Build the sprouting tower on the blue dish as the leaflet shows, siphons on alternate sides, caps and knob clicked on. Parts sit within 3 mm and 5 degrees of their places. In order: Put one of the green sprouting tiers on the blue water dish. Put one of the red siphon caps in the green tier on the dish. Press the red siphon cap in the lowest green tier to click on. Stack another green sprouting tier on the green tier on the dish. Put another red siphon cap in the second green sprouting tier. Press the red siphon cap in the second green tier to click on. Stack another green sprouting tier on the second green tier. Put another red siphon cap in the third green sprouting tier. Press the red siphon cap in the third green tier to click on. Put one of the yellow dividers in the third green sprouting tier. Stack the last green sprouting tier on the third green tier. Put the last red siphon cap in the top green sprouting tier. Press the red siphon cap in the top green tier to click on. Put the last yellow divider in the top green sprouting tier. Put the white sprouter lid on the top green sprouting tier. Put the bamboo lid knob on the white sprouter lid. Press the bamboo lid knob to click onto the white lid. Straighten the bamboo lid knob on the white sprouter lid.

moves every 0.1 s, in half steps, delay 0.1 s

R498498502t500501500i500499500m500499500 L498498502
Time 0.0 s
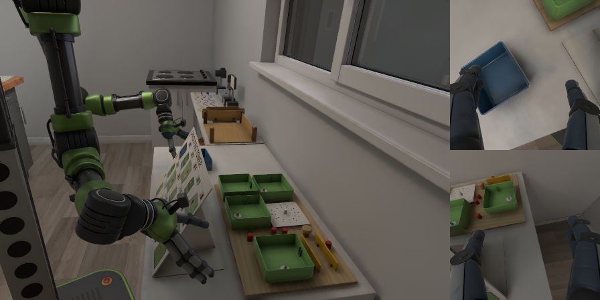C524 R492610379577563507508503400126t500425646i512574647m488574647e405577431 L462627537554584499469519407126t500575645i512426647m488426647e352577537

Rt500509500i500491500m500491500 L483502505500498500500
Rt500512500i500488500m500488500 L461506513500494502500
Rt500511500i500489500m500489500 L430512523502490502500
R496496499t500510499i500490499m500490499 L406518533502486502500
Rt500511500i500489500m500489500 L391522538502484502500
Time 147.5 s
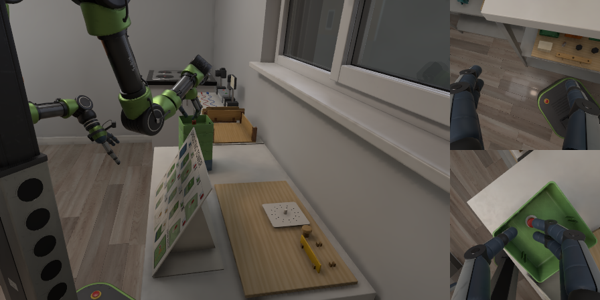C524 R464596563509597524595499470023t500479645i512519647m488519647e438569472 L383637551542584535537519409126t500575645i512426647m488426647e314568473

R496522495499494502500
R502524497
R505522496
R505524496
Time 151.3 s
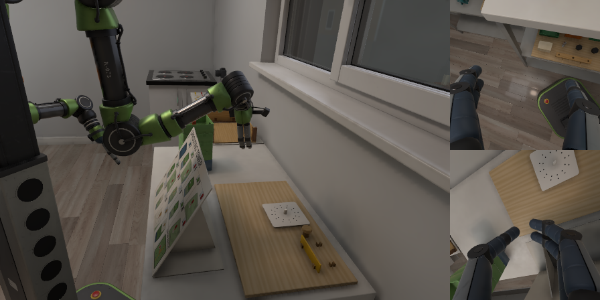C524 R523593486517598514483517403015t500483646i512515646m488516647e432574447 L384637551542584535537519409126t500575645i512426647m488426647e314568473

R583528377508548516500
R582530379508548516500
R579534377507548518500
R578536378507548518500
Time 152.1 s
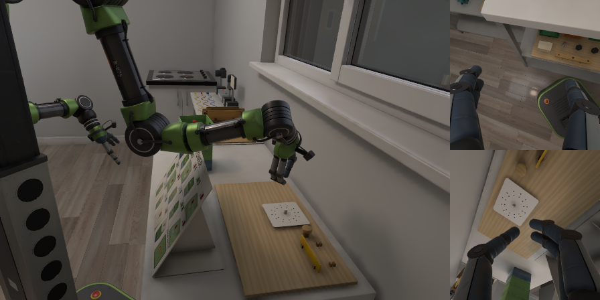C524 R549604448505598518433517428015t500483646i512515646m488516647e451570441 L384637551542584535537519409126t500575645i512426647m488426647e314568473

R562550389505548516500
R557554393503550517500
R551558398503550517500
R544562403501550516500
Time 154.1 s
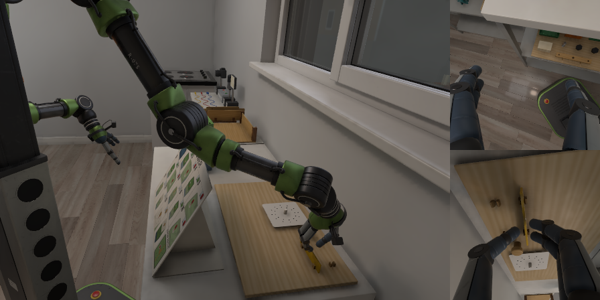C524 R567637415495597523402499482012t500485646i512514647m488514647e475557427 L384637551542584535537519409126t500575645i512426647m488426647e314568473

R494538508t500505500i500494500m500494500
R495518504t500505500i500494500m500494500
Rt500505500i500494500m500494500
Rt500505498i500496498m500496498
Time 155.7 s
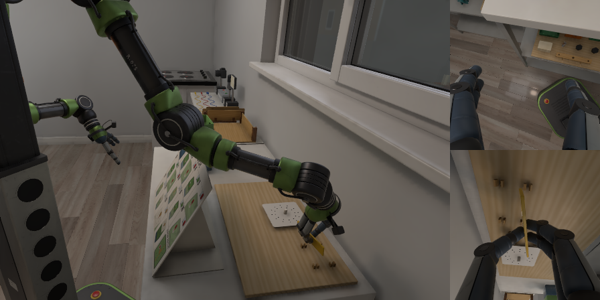C524 R565631420496597522409506459000t500493644i512507646m488507647e472559429 L384637551541584535537519409126t500575645i512426647m488426647e314568473

R462418581499448492500
R453416594498448493500
R447418605496450495500
R441418610495452496500
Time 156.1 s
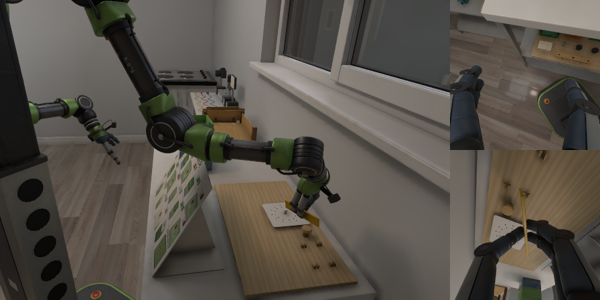C524 R560619433495598519424509435000t500493644i512507646m488507647e466563433 L384637551541584535537519409126t500575645i512426647m488426647e314568473

R437424615494454498500
R434428620494458498500
R431434620493460500500t500523486m500477488
R430436622493462500500
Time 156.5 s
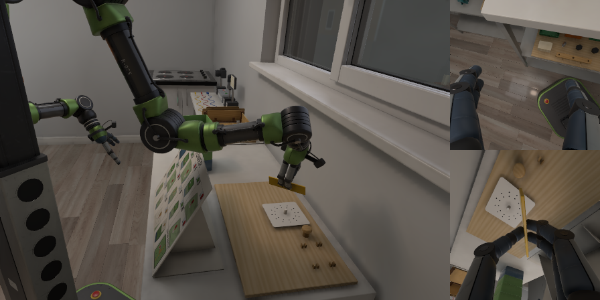C524 R550607451493599514443508418000t500493644i512507646m488507647e460567440 L384637551541584535537519409126t500575645i512426647m488426647e314568473

R425442621493464502500
R424444623493466502500
R421448623493466502500
R421452623493468502500
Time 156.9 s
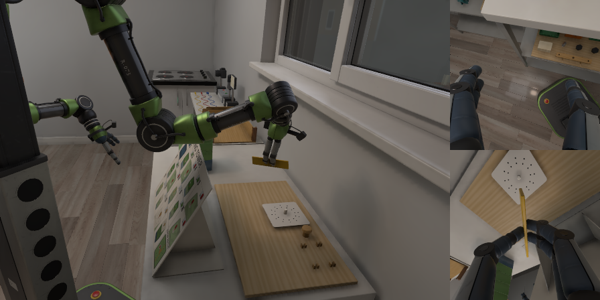C524 R539598470491599508460503408000t500493644i512507646m488507646e455569446 L384637551541584535537519409126t500575645i512426647m488426647e314568473

R418456624495468504500
R417458623495470504500
R415462621495470504500
R414466620495472504500
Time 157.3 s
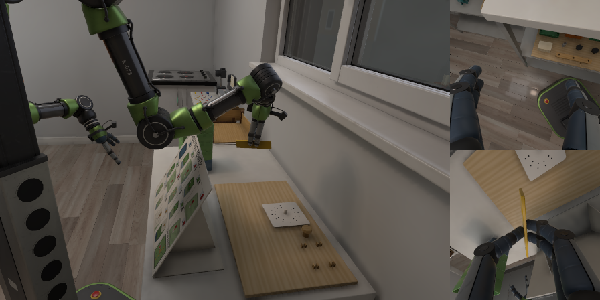C524 R526591490489599502477499403000t500493644i512507646m488507647e452570452 L384637551541584535537519409126t500575645i512426647m488426647e314568473

R411470621496472502500
R409472619496472502500
R408474618497474500500
R406478617498474503500
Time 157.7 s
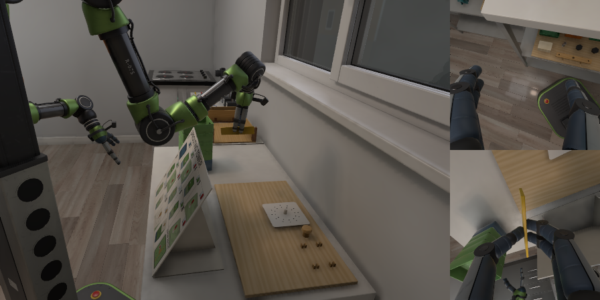C524 R513586509488599497492496400000t500493644i512507646m488507646e450570458 L384637551541584535537519409126t500575645i512426647m488426647e314568473

R403484617498474503500
R403488617496474505500
R400492615495474506500
R400496615494474508500
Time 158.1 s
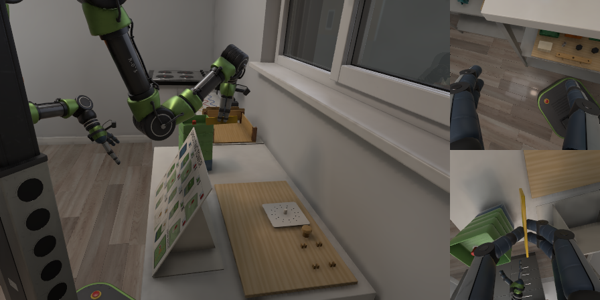C524 R498584528488599493507493400000t500493644i512507646m488507647e448569465 L384637551541584535537519409126t500575645i512426647m488426647e314568473

R400500612493474510500
R398508608492474511500
R406512597492476511500
R419514579493478510500
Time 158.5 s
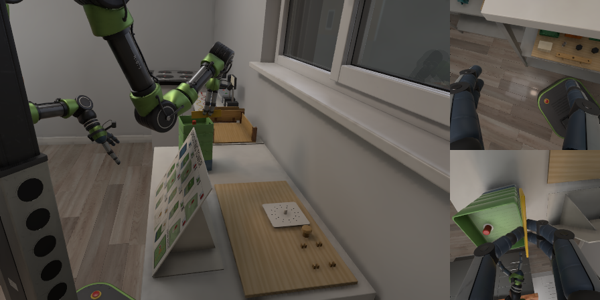C524 R482584546484598486522489403000t500493644i512507646m488507647e448567474 L383637551541584535537519409126t500575645i512426647m488426647e314568473

R442510554497484508500
R466506529t500523487m500477487
hold
hold
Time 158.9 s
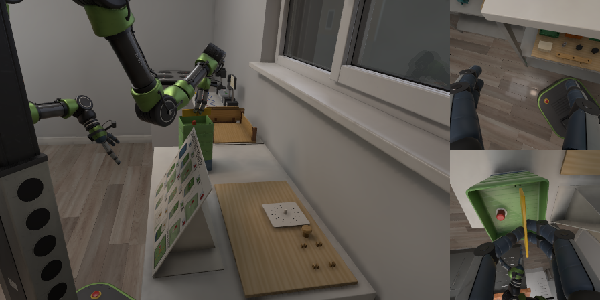C524 R473586555482597482530488406000t500493644i512507646m488507646e447564481 L383637551542584535537519409126t500575645i512426647m488426647e314568473

hold
hold
R500508500503498492500
R500518500505496486500
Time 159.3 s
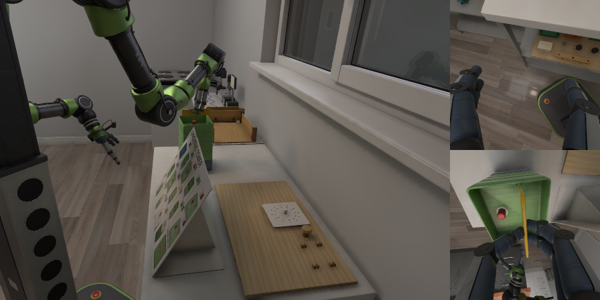C524 R473586555482597482531488405000t500493644i512507646m488507646e446565481 L383637551542584535537519409126t500575645i512426647m488426647e314568473

R498524499504496485500
R498524496
R500518497
R498514499
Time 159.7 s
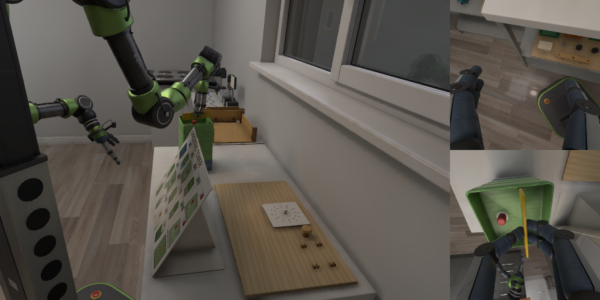C524 R473590555489598483531488406000t500493644i512507646m488507646e444566479 L383637551542584535537519409126t500575645i512426647m488426647e314568473

R498510499501500498500
R497508498
R497506498
R495506496
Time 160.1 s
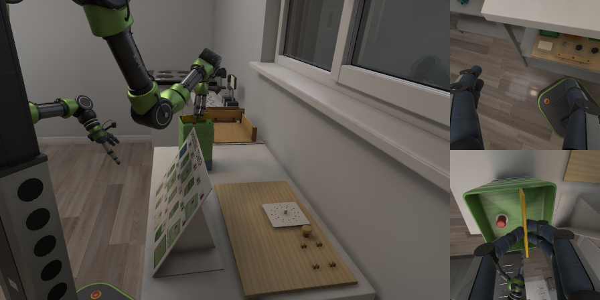C524 R473592555489598484531488406000t500493644i512507646m488507646e444566478 L383637551542584535537519409126t500575645i512426647m488426647e314568473

R498508499499500504500
R501512498498500509500
R503516500497500510500
R504520498497500510500
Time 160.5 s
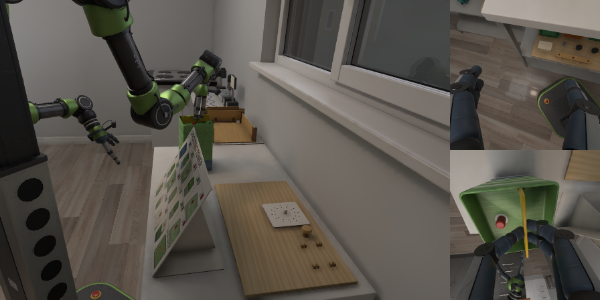C524 R473593555487598483532488406000t500493644i512507646m488507646e444566478 L383637551542584535537519409126t500575645i512426647m488426647e314568473

R504528498497500508500
R501532498
R501536498
R500540497
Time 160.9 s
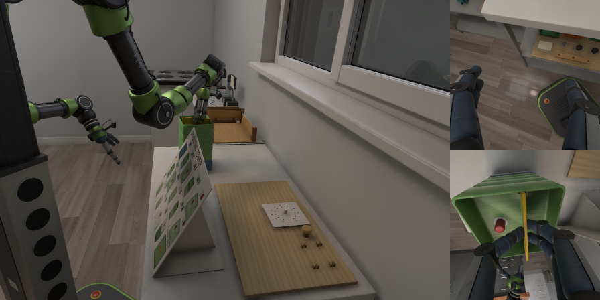C524 R473596555482597482532488406000t500493644i512508646m488507646e445566479 L383637551542584535537519409126t500575645i512426647m488426647e314568473

R500540497t500524486m500479490
hold
hold
hold
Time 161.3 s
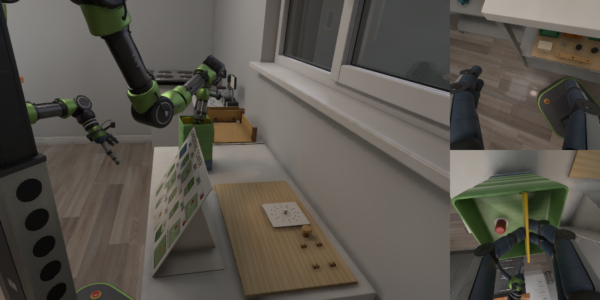C524 R473597555483597482532489406000t500495642i512509646m488509646e445565479 L383637550542584535537519409126t500575645i512426647m488426647e314568473

R502534494
R502534494
R502524494
R502510494
R502490494
R502468494
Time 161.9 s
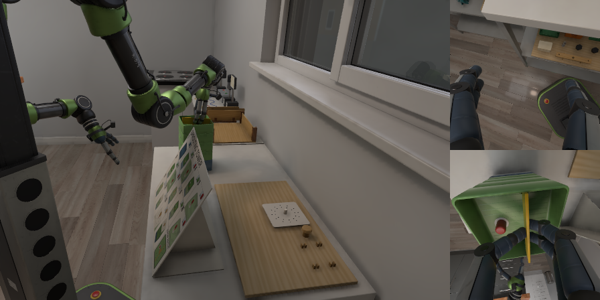C524 R473597556483597482532488406000t500496642i512510647m488509647e445566479 L383637550542584535537519409126t500575645i512426647m488426647e314568473

R501448496
R500430497
R498436496t500520488m500475487
hold
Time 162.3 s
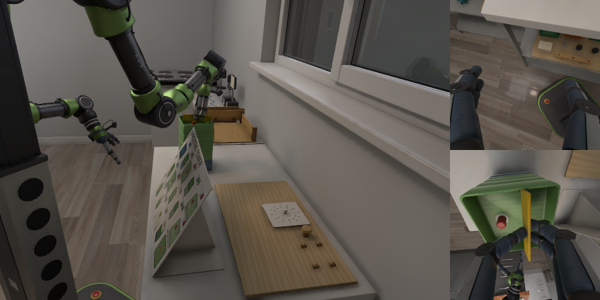C524 R474591555483597482532488406000t500496642i512510647m488510648e446565480 L384637551541584534537519409126t500575645i512426647m488426647e314569473

R497482498
hold
hold
hold
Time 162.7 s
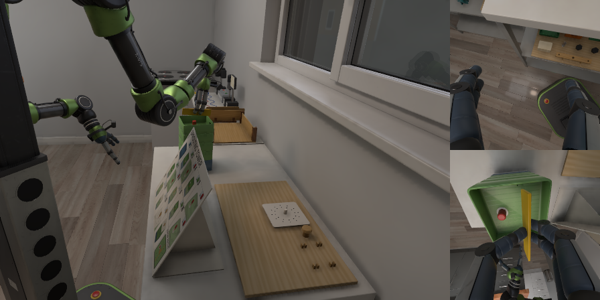C524 R473586555483597482532488406000t500496642i512510647m488510647e447564481 L383637551542584535537519409126t500575645i512426647m488426647e314568473

R498498499493496492500
R497500500485492486500
R496500502478490479500
R495500504477490478500
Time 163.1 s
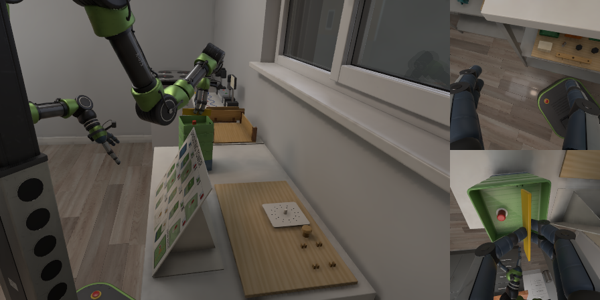C524 R473586555486597479533484407000t500496642i512510647m488510647e446564482 L384637551542584535537519409126t500575645i512426647m488426647e314568473

R496500502483492483500
hold
hold
hold
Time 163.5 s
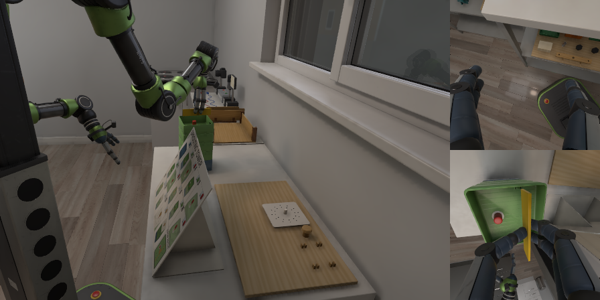C524 R473587556496595468535472411000t500496642i512510647m488510647e445562486 L383637551542584535537519409126t500575645i512426647m488426647e314568473

hold
hold
hold
R498500499
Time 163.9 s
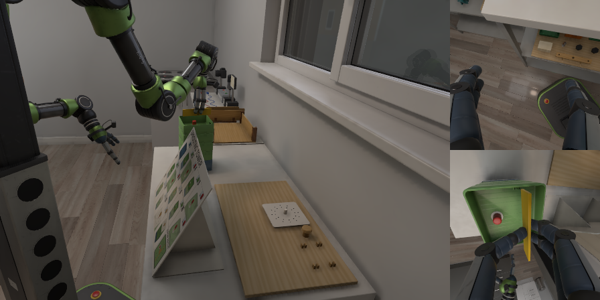C524 R473587555497595468535471411000t500496642i512510647m488510647e445562487 L383637551542584535537519409126t500575645i512426647m488426647e314568473

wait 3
R497506498500500493500
R495512496501500486500
R495518496500498483500
R497520498501498486500
